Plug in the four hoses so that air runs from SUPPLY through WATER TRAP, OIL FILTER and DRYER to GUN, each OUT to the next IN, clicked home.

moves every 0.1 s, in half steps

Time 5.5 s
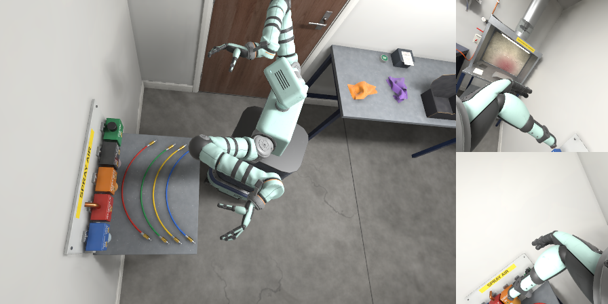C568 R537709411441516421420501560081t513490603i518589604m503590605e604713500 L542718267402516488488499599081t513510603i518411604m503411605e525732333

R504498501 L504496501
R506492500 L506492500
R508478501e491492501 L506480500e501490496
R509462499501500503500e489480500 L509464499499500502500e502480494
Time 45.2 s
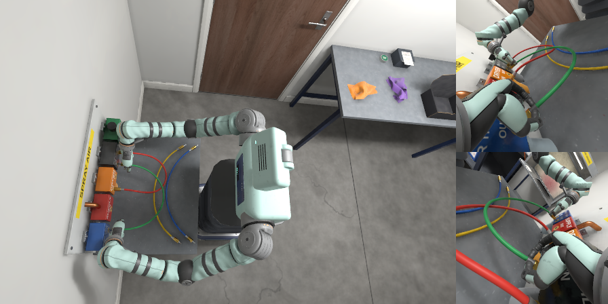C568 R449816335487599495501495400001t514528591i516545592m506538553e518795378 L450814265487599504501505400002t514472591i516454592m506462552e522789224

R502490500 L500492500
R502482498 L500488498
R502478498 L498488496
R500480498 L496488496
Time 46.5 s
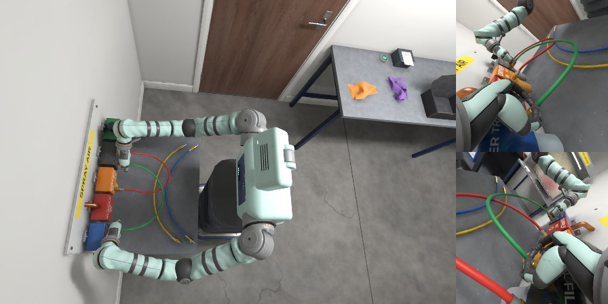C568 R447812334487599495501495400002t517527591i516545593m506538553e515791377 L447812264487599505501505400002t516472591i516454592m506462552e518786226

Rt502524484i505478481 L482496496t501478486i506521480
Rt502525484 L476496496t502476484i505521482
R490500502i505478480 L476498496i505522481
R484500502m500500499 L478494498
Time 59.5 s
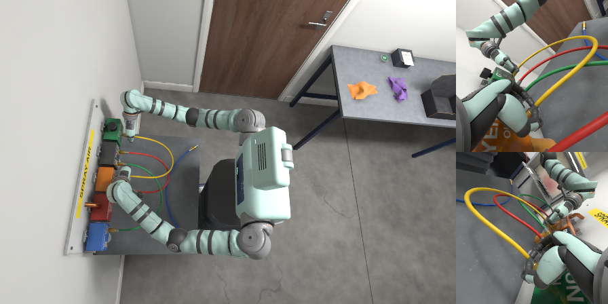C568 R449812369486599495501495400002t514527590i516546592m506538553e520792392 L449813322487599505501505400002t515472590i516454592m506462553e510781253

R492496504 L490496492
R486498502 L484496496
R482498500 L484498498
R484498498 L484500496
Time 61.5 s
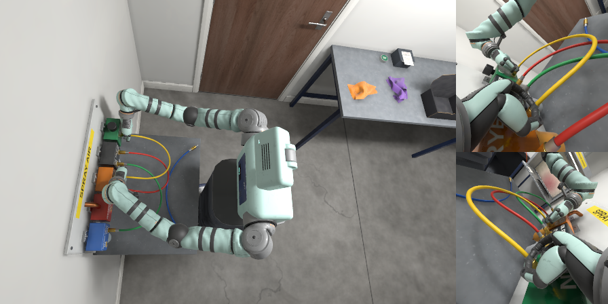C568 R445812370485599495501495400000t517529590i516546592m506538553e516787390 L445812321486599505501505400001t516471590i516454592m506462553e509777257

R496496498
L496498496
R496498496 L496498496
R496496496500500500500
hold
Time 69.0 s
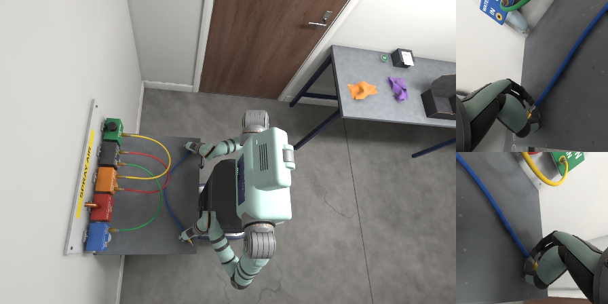C568 R520845371504598518412495546002t515527591i516547592m506536556e604819385 L521846259505598483587504549002t515473590i516454591m506463556e581816216

R472444514500484500500t501508497m500500497 L484444492498516500500e480490484
R446426525500474500500i501493497 L466426486500528500500t501493497m500500498e462480468
R428426529500470500500t501509496i501493496m500501498 L440426475500530500500t501492497i501507497m500499498e440468455
R420430529500470500500t501510495i502491495 L418432467500528500500t501491496i501508496e427452445
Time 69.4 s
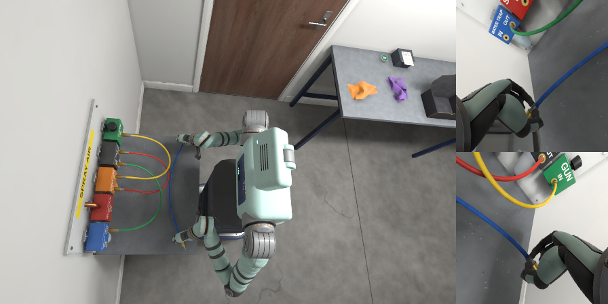C568 R508831377501598518404496529002t515528591i515547592m506537554e593821387 L512831254501598482595505531002t515473590i516454592m506463553e572811209

R424424525500468500500t501511495 L414426469500532500500t502490495i502509495e423438443
R434414515500464500500t502512494i502490494m500501499 L424414475500538500500t502489494i502510494e429428443
R448404501500458502500t502512494i501488493 L440402487500544502500t502488494i502511494e437424445
R460400486500452502500t502512494e392488491 L454402498502546502500e450424453
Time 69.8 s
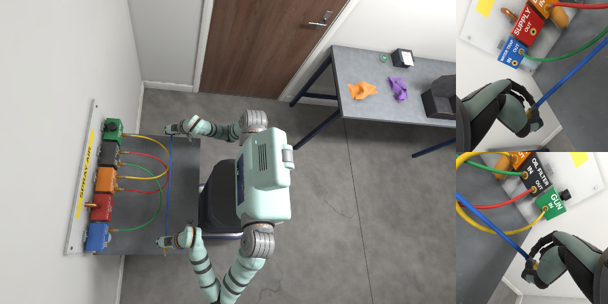C568 R493812378496598518400496500001t514528590i516546592m506538553e570821388 L496812250496598482600505501002t515473590i517454592m506462553e557796197

R474416454498450502500e404480503 L472422508502548500500t501487494i501512493e474440464
R489438422498448500500e424480497 L490448516502552500500e496460474
R503466400498448500500 L504472522502552500500
R511484388498450500500e464488500 L508486520502550500500
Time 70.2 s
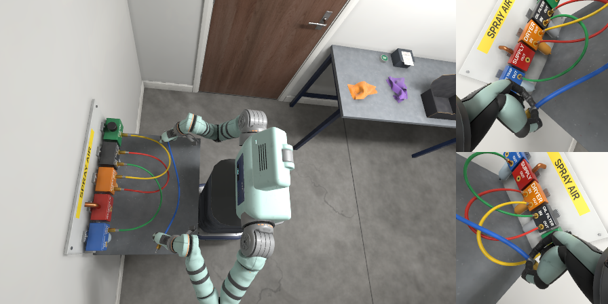C568 R491801361489598514408495461001t514528591i516546592m506538552e554818386 L493803254490599486593504463002t513472590i516454592m506462553e554786191

R505494390498450498500e464486504 L494496512502550500500
R493496398496450498500e460486484 L474500506502550498500
R475496404496448498500e454486470 L458500500502550498500
R461498406496446498500e444476481 L452500495502552500500
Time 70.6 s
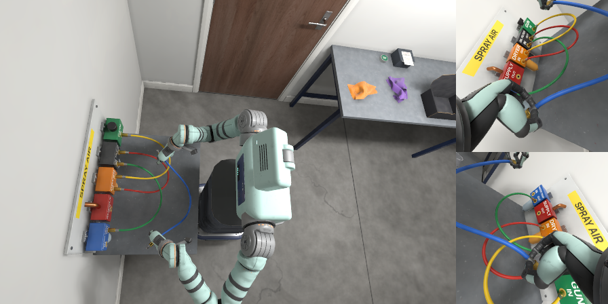C568 R487800338485599509429496429001t514528591i516546592m506538552e544814383 L486803254487599492572504431002t513472590i516454592m506462553e554785190

R457498410496448498500e438466489 L450500493502552500500
R457496412496448498500e440464479 L452500493500552500500
R457496412496448498500e438458477 L454504494500552500500
R457496412496448498500e434450481 L452506493500552500500
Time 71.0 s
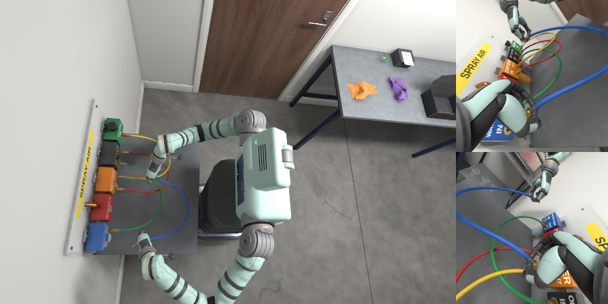C568 R476799318485599502462496407001t514528591i516546592m506538552e530806379 L475805253486599499540505408001t513472590i516454592m506462553e547784193

R455500412496448498500e436444475 L452508495500552500500
R453508413496450498500e438438471 L452510495500550500500
R451520415498458500500e444436467 L452512495500542502500
R447534419498468500500e450438459 L454516498500532502500
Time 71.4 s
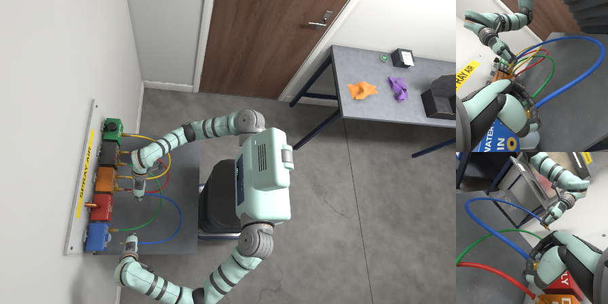C568 R465802299487599497497496400001t514528591i516546592m506538552e515792373 L464808251487599505506506400001t513472590i516454592m506462553e535782200

R447544423498484500500e460442454 L456520498498518502500
R449550431498496502500e473448450 L458520496
R461542452e484466454 L470514498
R476528472e496484462 L484510500
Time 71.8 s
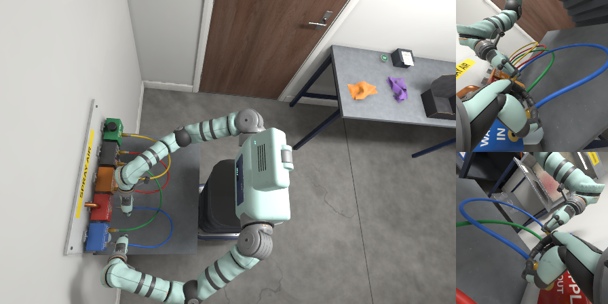C568 R455811285487599495502496400001t514528591i516546592m506538552e509780362 L455813250487599505501505400001t513472590i516454592m506462553e528782207

R490516486 L494504502
L498496504
R502502502 L502496502500500500500
hold
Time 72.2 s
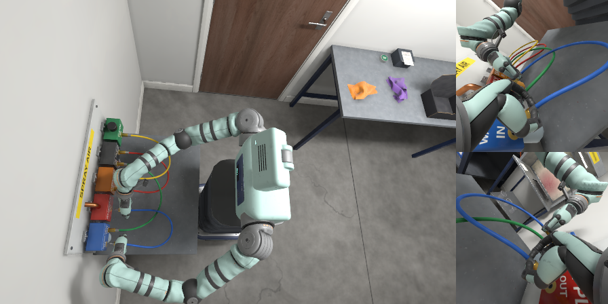C568 R454813284487599495501495400001t514528591i516546592m506538552e509780359 L454813250487599505501505400001t513472590i516454592m506462553e527782208

hold
L502496502
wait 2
R504496504 L504496504
R506496506 L506494504
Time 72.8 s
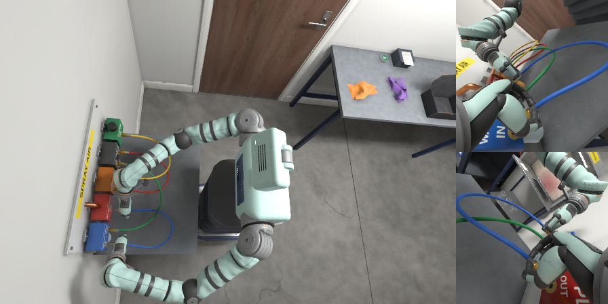C568 R454813284487599495501495400001t514528591i516546592m506538552e509780359 L454813251487599505501505400001t513472590i516454592m506462553e527782208

hold
R504496502
hold
hold
R496496504 L498502498
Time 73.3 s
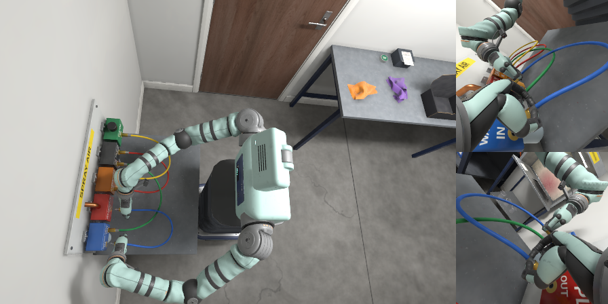C568 R454813284487599495501495400001t514528591i516546592m506538552e509780360 L455813250487599505501505400001t513472590i516454592m506462553e527782208

R488494504 L492506494
R484494504 L486502496
R484496504 L484498500
R490496502 L488496504
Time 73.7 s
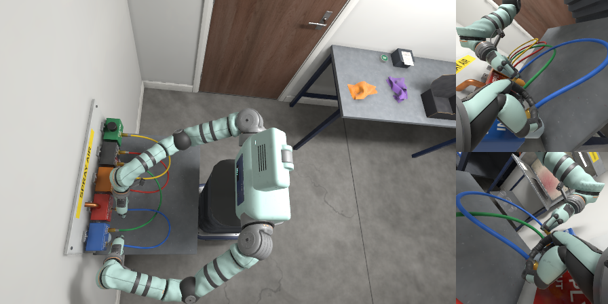C568 R450813285487599495501495400001t514528591i516546592m506538552e508777358 L451814249487599505501505400001t513472590i516454592m506462553e525781210

R496496502 L494494504
R498496502 L498494502
hold
hold
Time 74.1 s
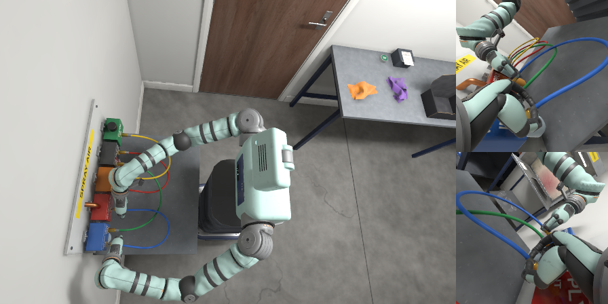C568 R450813284487599495501495400001t514528591i516546592m506538552e508776356 L450814249487599505501505400001t513472590i516454592m506462553e524781211

hold
hold
hold
R500496506 L500494504
R496494506 L498490506
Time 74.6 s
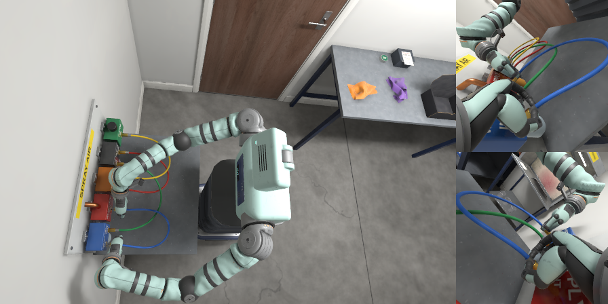C568 R449813285487599495501495400001t514528591i516546592m506538552e508776356 L450814250487599505501505400002t513472590i516454592m506462553e524781211

R490494506 L496488506
R484496504 L494490506
R482496504 L488492506
R484498506 L482496504
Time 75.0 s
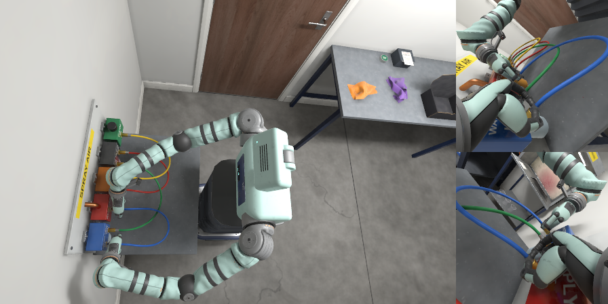C568 R447812285487599495501495400001t516528590i516546592m506538552e507774354 L449812250487599505501505400002t515473590i516454592m506462553e522780212

L482498502
R494498504 L486498502
hold
hold
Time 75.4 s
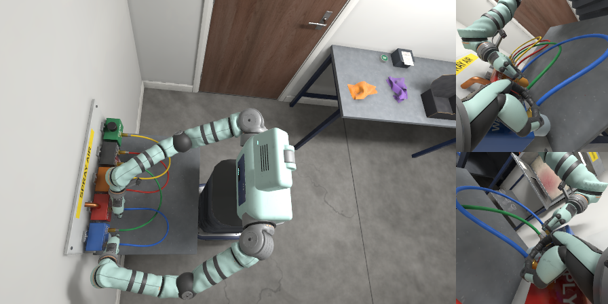C568 R447812285486599495501495400001t516528590i516546592m506538552e507773353 L447812250487599505501505400002t517472590i516454592m506462553e520778214

L492498502
hold
Rt499515492i503485490 L492498502t499485492i503514490
Rt501522487i505480484m500500501 L488498502t500478487i504520484
Rt501523485i505478482 L482498500t501477485i505521482
R492500504i505478481 L476498498t501476484i505522481
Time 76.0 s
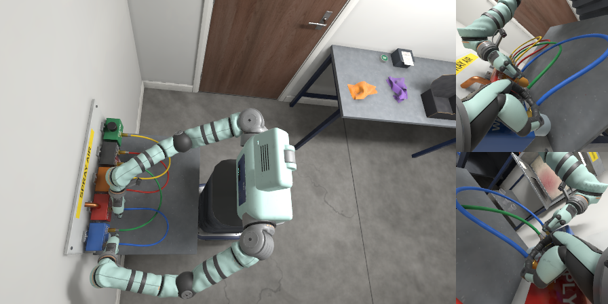C568 R447812285486599495501495400001t516529591i515547593m506538553e507773353 L447812250487599505501505400001t517472590i516454592m506462553e519778215

R488500504 L476498498t502476484
R484500504t501523484m500500499 L480496500
R480500504 L480498504
R474500506 L484498502
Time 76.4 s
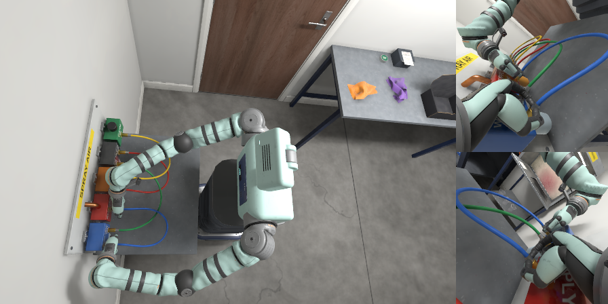C568 R447812285486599495502495400001t516529591i516547593m506538553e507772352 L446812250487599505501505400001t517472591i516454592m506462553e518777216

R470500508t502523484 L488498502
R472500508 L488498502
R482498504 L490498502
R488498506 L492498502
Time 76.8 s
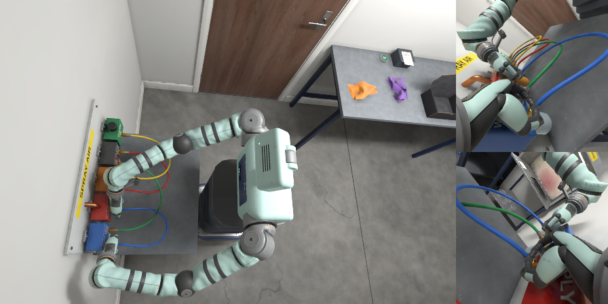C568 R445812285486599495502495400001t517529591i516546592m506538552e507770350 L446812250487599505501505400001t517472591i516454593m506462553e519777216

R494498506 L494500502
R496498506
hold
hold
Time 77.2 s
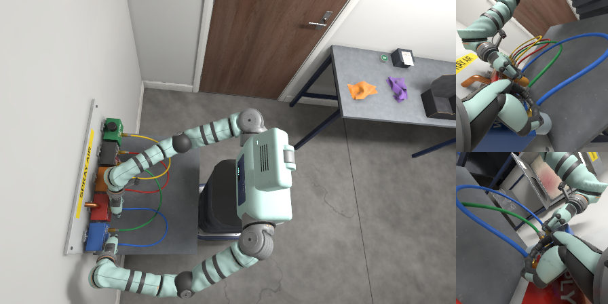C568 R445812285486599495502495400001t516529591i516546593m506538552e507772352 L446812250487599505501505400001t517472591i516454593m506462553e519778215

R500498504 L500498502
R504498504 L506498502
R502498504 L502498502
R496498506 L496498502
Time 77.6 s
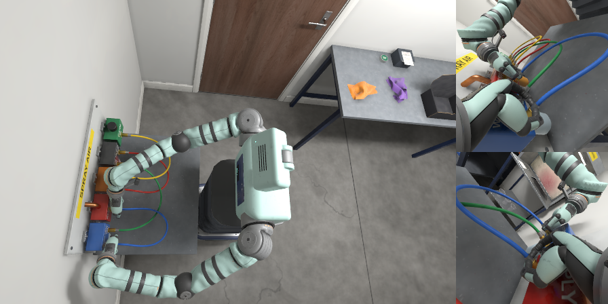C568 R445812285487599495501495400000t516529591i516546593m506538552e507773353 L446813250487599505501505400001t516471591i516454593m506462553e520778214

L494496502
hold
R496498504
L496498502
Rt502518489i504482487 Lt501482489i504518486
R496496504t500507497i501493496 Lt500493497i501507496
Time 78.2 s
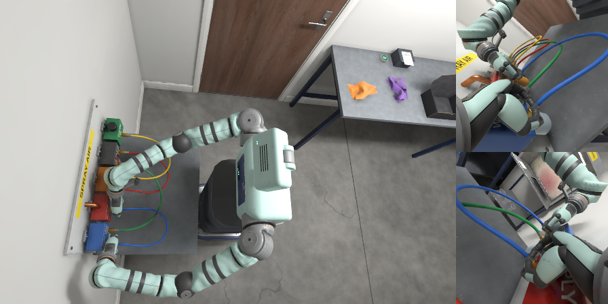C568 R445812285487599495502495400000t516529591i516546593m506538552e507772352 L446812250487599505501505400001t517471591i516454593m506462553e519778215

R496490504t500499500i500501500 L496494502t500501500i500499500
R500474506t500499500 L496488500t500501500
R504456512t500498500i500502500 L500478500t500502500i500498500
R516440534t500497500i500502500 L506462500t500502500i500498500
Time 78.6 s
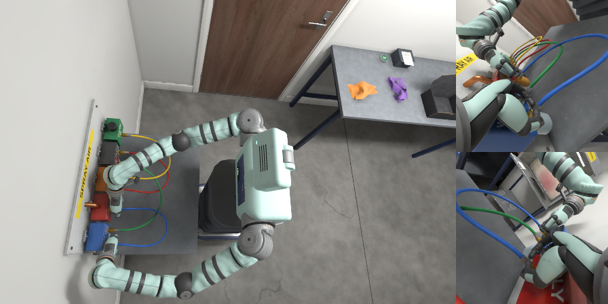C568 R445808286487599495501495400002t516528591i516548593m506538552e506771355 L446811250487599505501505400003t517473591i516453593m506462553e520777214

R531432560t499493500i499509499m500499504 L512450498t499505500i499492500m500500501
R545448586498504504500t498488500i498513499m500498506 L526450496500496504500t498510501i498488499m500501505
R551470603498508510500t497487500i498516499m500499507 L538454494500492510500t497513500i498484499m500502506
R553482607498510512500m500499506 L546462492502490514500t497512501i498488499m500501506
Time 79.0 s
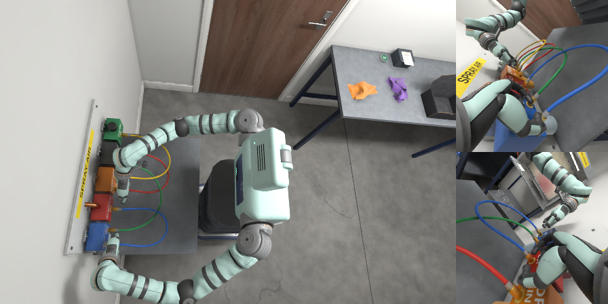C568 R453797303482598495498494400018t515518591i514560592m506536558e508779376 L450801249483598504504505400017t515482591i514442592m506463557e524776207

R551488605500512512500m500500504 L548470491502488516500t498505499m500500505
R549490605500512514500 L548478489502488516500
R547490606500512514500m500501502 L550484489502488514500m499500503
R547492606500512514500 L552486489500488514500e556520469
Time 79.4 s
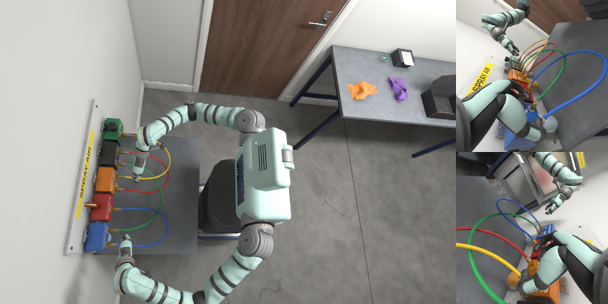C568 R463795325470595496489493401026t513513591i514566592m506536562e518785400 L460796246471596503513507401025t513487591i513435592m506463561e537779197

R547490606500514514500 L554486491500488516500
R547490606502514514500 L554486491500488516500
R547490604502512514500e581508577 L554488489500490514500
R547490604502512514500e591508569 L552488489498490514500
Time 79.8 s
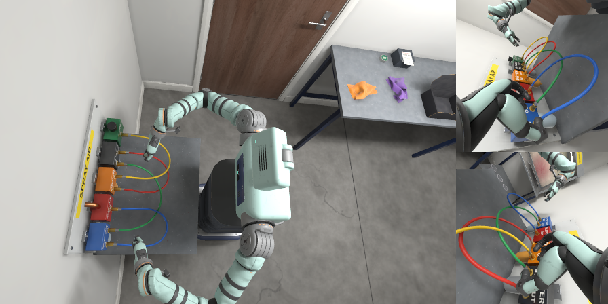C568 R472793348459591500481491402026t513513591i514566592m506537563e535788419 L471793244459591499521509403025t513487590i513434592m505464563e551783190

R547490602502512514500e595502565 L550488489498488516500
R541492592502512514500e591496553 L546488490498488514500
R535494578504510512500e580498537 L540490492498492510500
R527492560504508508500e562498525 L530492494498494508500
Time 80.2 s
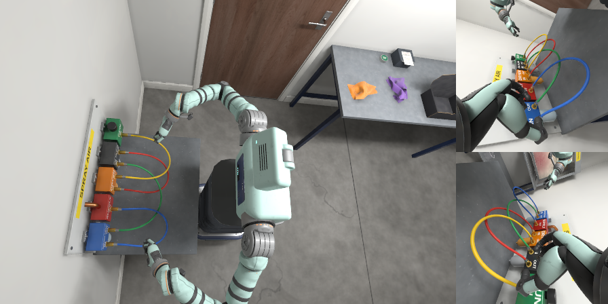C568 R481791368450586505474490404026t513513591i514566592m506537563e555788431 L481791241450586494528509404025t513487590i513434592m505464563e563785187

R520496544502506506500 L522496494500494506500
R510498526 L512496496
hold
hold
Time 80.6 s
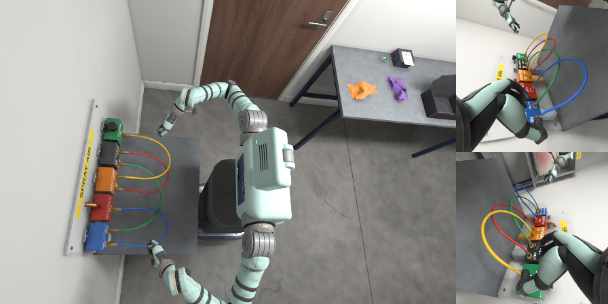C568 R483791374447585506472490405026t513513591i514566592m506537563e562788433 L484790241448585493530510405025t513487590i513434592m505464563e567786187

hold
R504496500
hold
hold
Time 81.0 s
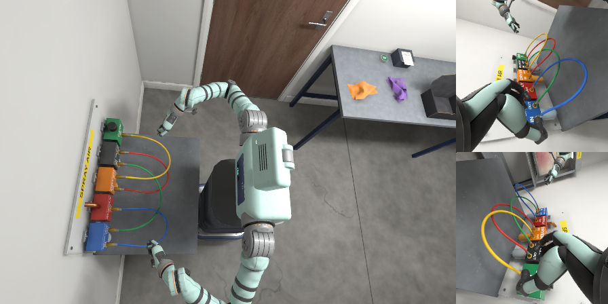C568 R483791374447585507471490405026t513513591i514566592m506537563e562788433 L484790241448585493530510405025t513487590i513434592m505464563e566786187

L502498498
hold
hold
hold
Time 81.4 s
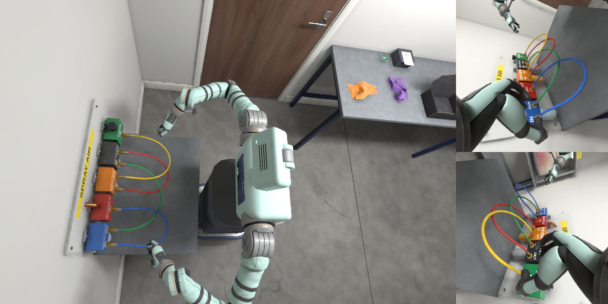C568 R483791374448585507471490405026t513513591i514566592m506537563e562788433 L484791240448585493530510405025t513487590i513434592m505464563e567786187

hold
hold
hold
hold
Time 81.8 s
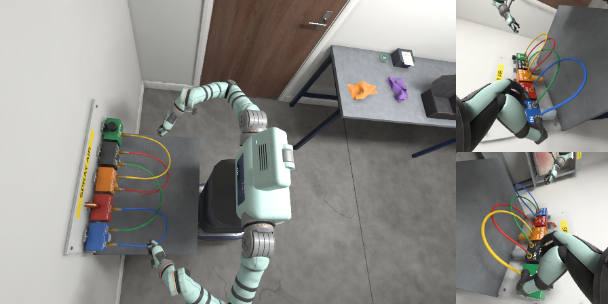C568 R483791374448585507471490405026t513513591i514566592m506537563e562788433 L484791240448585493530510405025t513487590i513434592m505464563e567786187

hold
hold
hold
hold
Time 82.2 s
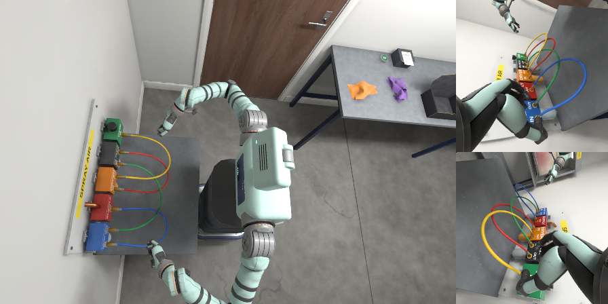C568 R483791374448585507471490405026t513513591i514566592m506537563e562788433 L484791240448585493530510405025t513487590i513434592m505464563e567786187

done
